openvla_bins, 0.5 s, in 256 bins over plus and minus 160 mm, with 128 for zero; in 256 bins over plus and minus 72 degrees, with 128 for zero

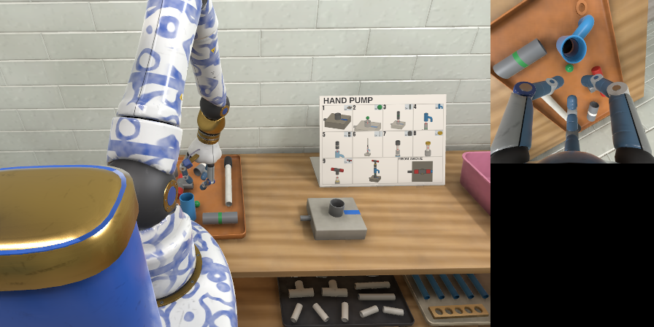R -135 49 982, -23 78 58, -55 -60 58, 33, tips 0 -24 146, 22 12 147, -22 12 147. Base. Camera 1442, -1 -84 -54

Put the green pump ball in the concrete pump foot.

121 160 151 128 128 128 59 128 128 128 128 128 128 128 128 128 128 128 128
